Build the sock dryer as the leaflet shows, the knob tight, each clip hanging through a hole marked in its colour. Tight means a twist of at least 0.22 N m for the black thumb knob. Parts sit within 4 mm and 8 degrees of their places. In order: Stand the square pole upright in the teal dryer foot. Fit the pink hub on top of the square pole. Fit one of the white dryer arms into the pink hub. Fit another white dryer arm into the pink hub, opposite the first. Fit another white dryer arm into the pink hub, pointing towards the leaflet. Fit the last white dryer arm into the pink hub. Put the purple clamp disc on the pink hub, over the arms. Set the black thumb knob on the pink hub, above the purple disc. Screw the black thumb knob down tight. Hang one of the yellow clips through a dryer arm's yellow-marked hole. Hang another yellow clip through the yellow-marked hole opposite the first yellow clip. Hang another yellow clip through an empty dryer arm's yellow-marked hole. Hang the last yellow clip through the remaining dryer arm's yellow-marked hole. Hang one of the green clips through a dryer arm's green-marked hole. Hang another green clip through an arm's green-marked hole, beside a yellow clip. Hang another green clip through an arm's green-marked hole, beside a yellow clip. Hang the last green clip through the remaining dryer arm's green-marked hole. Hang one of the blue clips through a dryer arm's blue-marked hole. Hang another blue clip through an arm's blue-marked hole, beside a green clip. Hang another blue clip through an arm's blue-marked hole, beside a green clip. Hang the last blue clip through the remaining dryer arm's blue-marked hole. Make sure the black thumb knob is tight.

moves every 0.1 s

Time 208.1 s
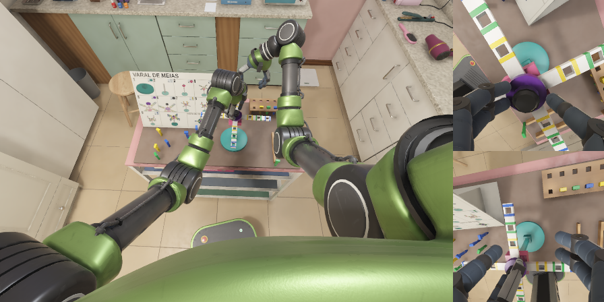C564 R526649404486599506599515492065t500458645i512541647m488541647e551630320 L510668380500600500561500579043t500531645i512470646m488470646e466632289

hold
hold
L499499497t500495500i500505500m500504500
L499499497500501500500
L498499497500502500500
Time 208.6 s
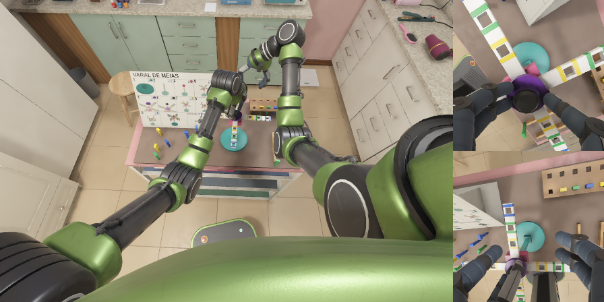C564 R526649404486599506599515492065t500458645i512541647m488541647e551630320 L510668380500600500562501579036t500527645i512474646m488473646e466633288

Lt500495500i500505500m500504500
L498499499500502500500t500495500i500505500m500504500
L499499499500502500500
L499499499500503500500t500495500i500505500m500504500
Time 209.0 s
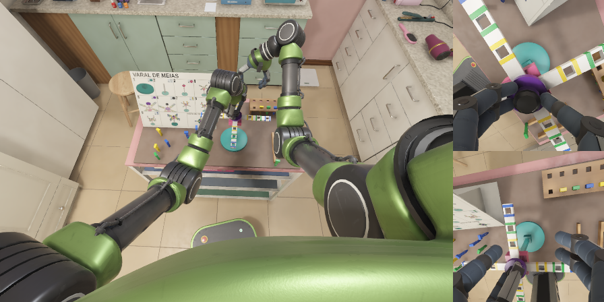C564 R526649404486599506599515492065t500458645i512541647m488541647e551630320 L509668380499600499563501577027t500522645i512479646m488476646e466633288

Lt500495500i500505500m500504500
L499499498500502500500t500501500m500499500
L499499498500503500500t500499500i500501500m500501500
L499499498500507500500t500489496i500507498m500508498
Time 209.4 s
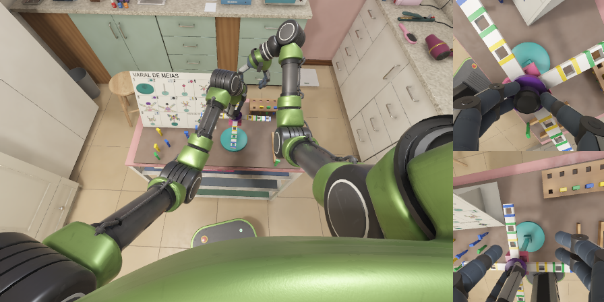C564 R526649404486599506599515492065t500458645i512541647m488541647e551630320 L509668380499600499566501575026t500522646i512481647m488477646e466632289

L499499498500511500500t500479492i500513495m500515496
L499499498500515499500t500480492i500514495
L499499499500516499500i500514494m500516495
L499499499500517499500i500515495
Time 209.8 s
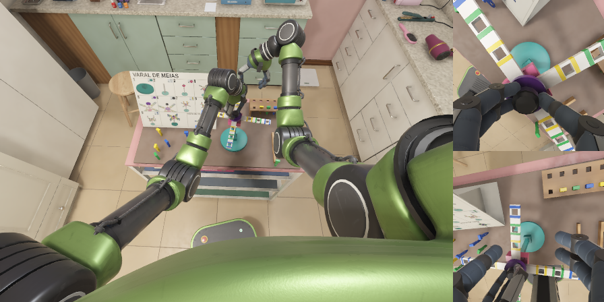C564 R526649404486599506599515492065t500458645i512541647m488541647e551630320 L509668380500600499575501566022t500519645i512482646m488477646e465632289

L500499499501517500500t500481492i500516494m500517494
L500499498501517500500t500478490i500518493m500519493
L500499498500517500500t500476488i500520492m500521492
L500499498500514500500
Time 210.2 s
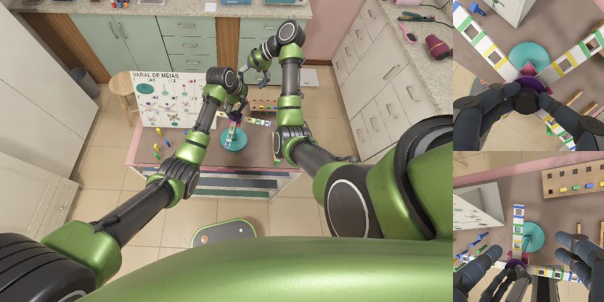C564 R526649404486599506599515492065t500458645i512541647m488541647e551630320 L510668380499600500587501550021t500518645i512482646m488478646e465631291

L499498499500511500500
L499498499500508500500
L499498498500507499500
L499498498500507499500
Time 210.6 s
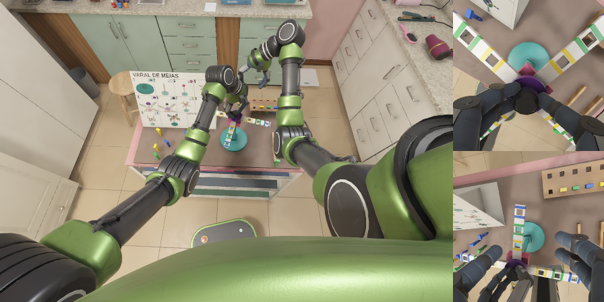C564 R526649404486599506599515492065t500458645i512541647m488541647e551630319 L510668380499600499590501543021t500518644i512482646m488478646e465630292

L499498498500507499500
L499499498500500500500
hold
hold
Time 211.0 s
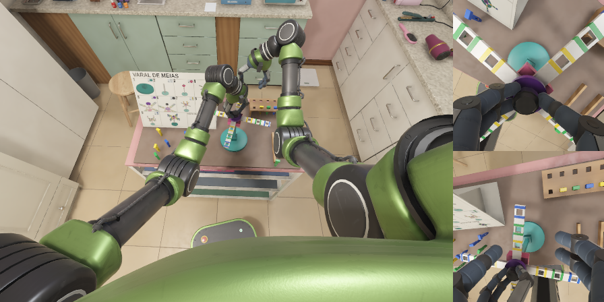C564 R526649404486599506599515492065t500458645i512541647m488541647e551630319 L510668380499600499591501542021t500518644i512482646m488478646e465630292

hold
hold
L499499498500504500500
L499499498500508500500
L499499499500511499500
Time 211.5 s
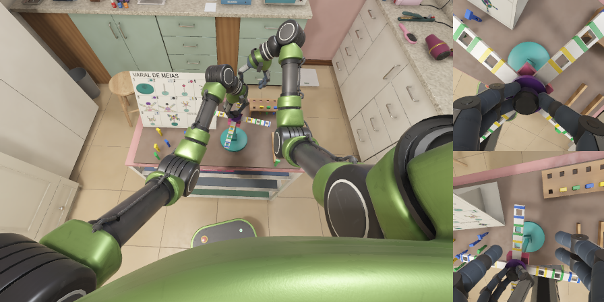C564 R526649404486599506599515492065t500458645i512541647m488541647e551631319 L510669380499600499591501540021t500518644i512482646m488478646e465629293

L499499499500513499500
L499498498500513499500
L500498498501513500500
L500498498500511500500
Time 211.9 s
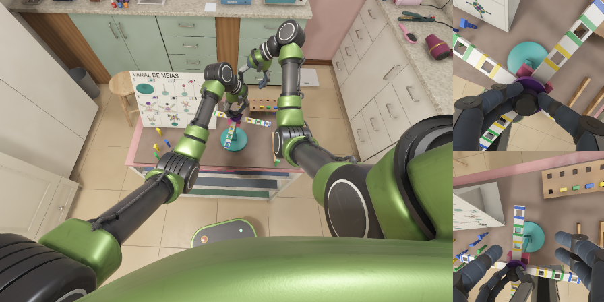C564 R526649404486599506599515492065t500458645i512541647m488541647e551630319 L510669380500600499596501528019t500518644i512485645m488477646e465628294

L500498498500508500500t500477490i500515494m500523492
L499498498500506500500
L499498498500506499500
L499498498500506499500
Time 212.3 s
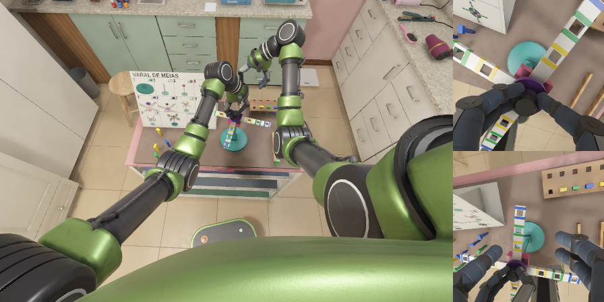C564 R526649404486599506599515492065t500458645i512541647m488541647e551631319 L510669380499600499597501522019t500518644i512486645m488477646e465627295

hold
L499498498501505500500
L499498498501505500500
L499499498500499500500
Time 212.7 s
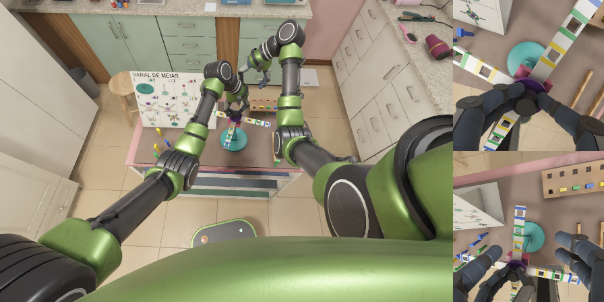C564 R526649404486599506599515492065t500458645i512541647m488541647e551631319 L510669380500600499598501517019t500518644i512487645m488477646e465627295

Li500512495m500524491
hold
hold
hold
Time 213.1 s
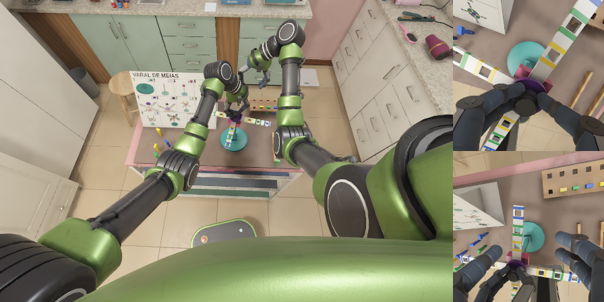C564 R526649404486599506599515492065t500458645i512541647m488541647e551631319 L510669380500600499598501520019t500518644i512487645m488477646e465627295

hold
hold
hold
hold
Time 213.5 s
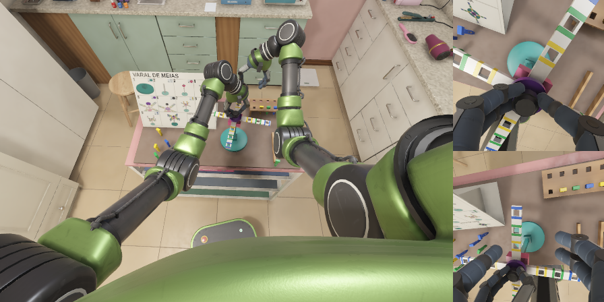C564 R526649404486599506599515492065t500458645i512541647m488541647e551630319 L510669380500600499598501520018t500518644i512487645m488477646e465627295

hold
hold
hold
hold
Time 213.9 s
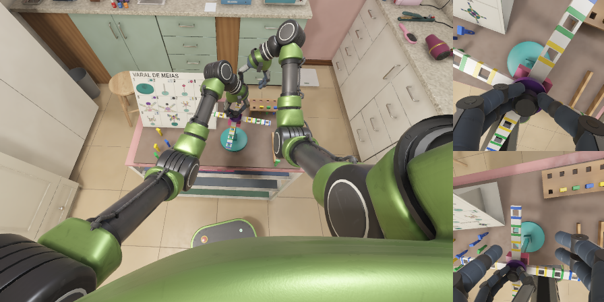C564 R526649404486599506599515492065t500458645i512541647m488541647e551630319 L510669380500600499598501520018t500518644i512487645m488477646e465627296

Lm500525490
hold
hold
hold
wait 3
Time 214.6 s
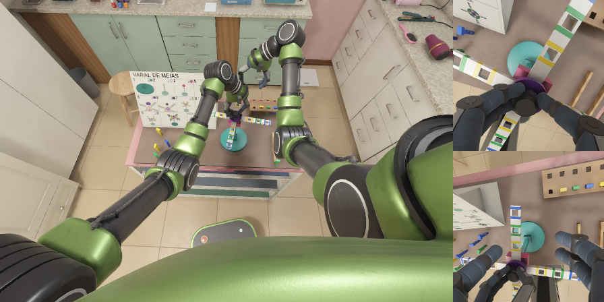C564 R526649404486599506599515492065t500458645i512541647m488541647e551630319 L510669380500600499598501520018t500518644i512487645m488477646e465627296

hold
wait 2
L499499498500494500500
L499499498500487500500
L500499498501481500500
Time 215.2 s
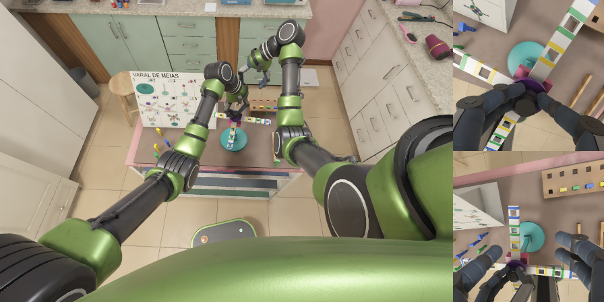C564 R526649404486599506599515492065t500458645i512541647m488541647e551630319 L510669380499600499596501527018t500517644i512487645m488477646e465627295

L500498498501480500500t500483493i500508497m500520493
L500498499501484500500t500494498i500503499m500507498
L499498499t500501500i500499500m500499500
L499497499t500502500i500498500m500498500
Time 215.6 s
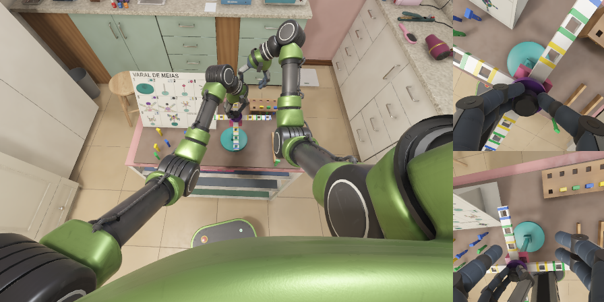C564 R526649404486599506599515492065t500458645i512541647m488541647e551631320 L510668380499600499590501543021t500519644i512486645m488475647e465630293

Lt500503500i500497500m500497500
L499497499t500504500i500495500m500497500
L498495498t500501500m500502500
L495485499i500497501m500504500
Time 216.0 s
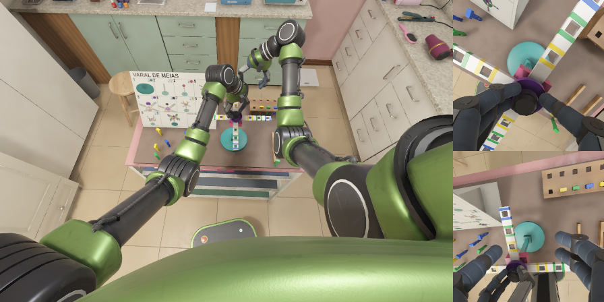C564 R526649404486599506599515492065t500458645i512541647m488541647e551630320 L510667380499600499590501543027t500522645i512482645m488473647e465630292

L488475499500498499500m500505500
L471469501499495498500i500499501m500505500
L452472502499492498500t500500501i500499501
L437481502499489498500i500498500
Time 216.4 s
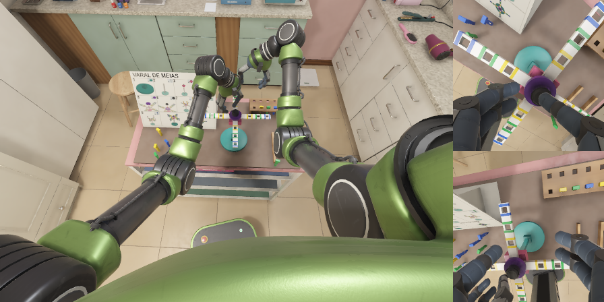C564 R526649404486599506599515492065t500458645i512541647m488541647e551630320 L500659381501600499588499548025t500521645i512480646m488479647e462630293

L429491502499488499500
L427503502499487499500i500499500
L428512503499487500500t500501500
L430522502499487500500
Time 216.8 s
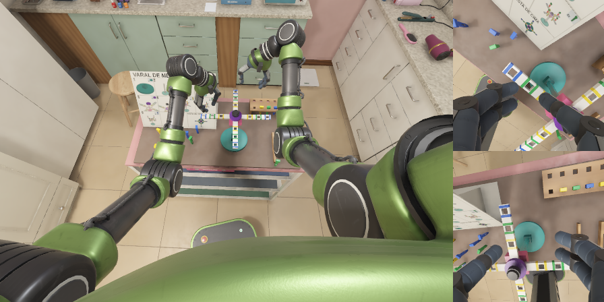C564 R527649404486599506599515492065t500458645i512541647m488541647e551630320 L478660382503600498580499560025t500522645i512479646m488479647e453633292

L432528503499488500500
L434533503500488500500
L435536503500488501500
L437538503500488501500
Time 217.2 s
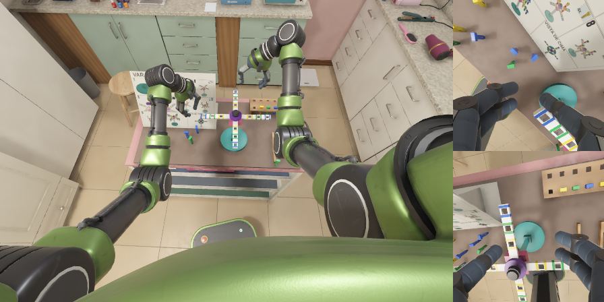C564 R527649404486599506599515492065t500458645i512541647m488541647e551630320 L457670383503600498571499570026t500522645i512479646m488479647e444636288

L438539502500488501500
L438539503501488501500
L438540503501488501500
L439540504501488501500
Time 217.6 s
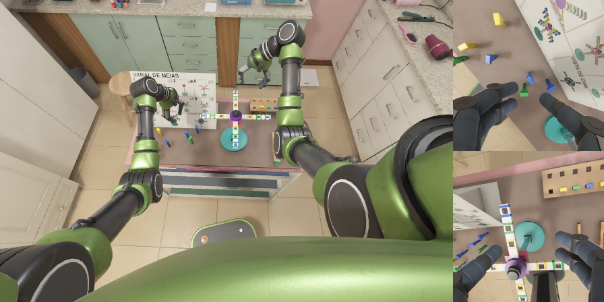C564 R527649404486599506599515492065t500458645i512541647m488541647e551630320 L438683385503600498561500579026t500522645i512479646m488479647e437638286

L439540504501489501500
L439540504502488502500
L440540504502488502500
L446537503501489502500
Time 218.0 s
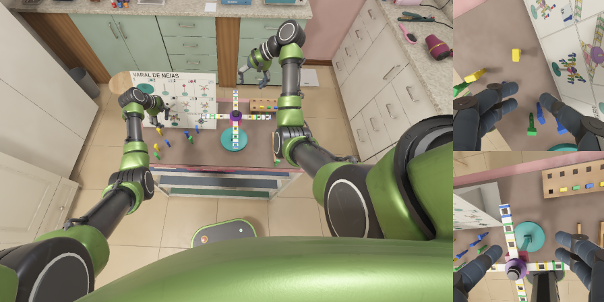C564 R527649404486599506599515492065t500458645i512541647m488541647e552630320 L419696386502600500551499586026t500522645i512479646m488479647e431636287

L454532502501491502500
L470521500
L484511500501497501500
L495503499
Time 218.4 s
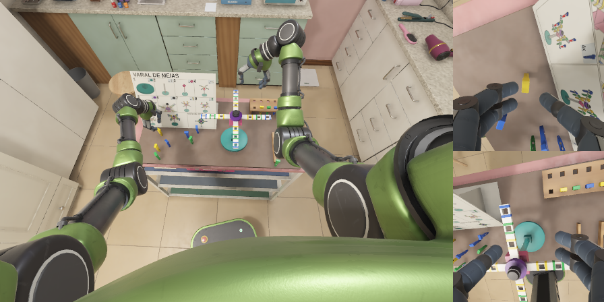C564 R527649404486599506599514492065t500458645i512541647m488541647e552630319 L409704387501600500545500589026t500522645i512479646m488479647e426634289

hold
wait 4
L501499499
hold
hold
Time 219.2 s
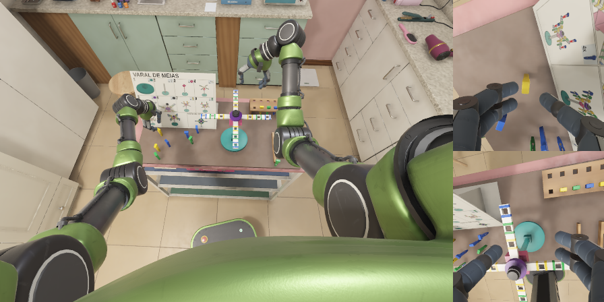C564 R527649404486599506599515492065t500458645i512541647m488541647e552631320 L409704387500600500545499589026t500522645i512479646m488479647e426634289

L501508497500498501500
L500516496499497501500
L500522495
L500521497t500496500i500504500m500504500
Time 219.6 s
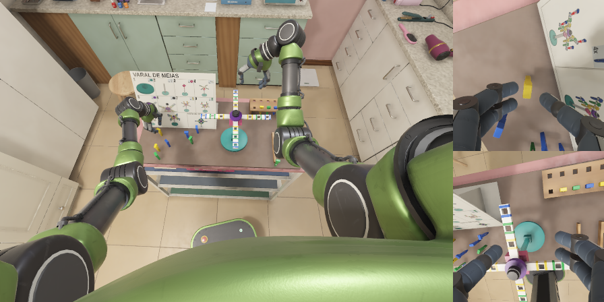C564 R527649404486599506599515492065t500458645i512541647m488541647e552631320 L409709386500600499543501590026t500522645i512479646m488479647e426634289

L500514498t500495500m500505500
L500508499i500505500m500505500
Lt500495500i500505500m500505500
L500501498t500495500i500505500m500505500
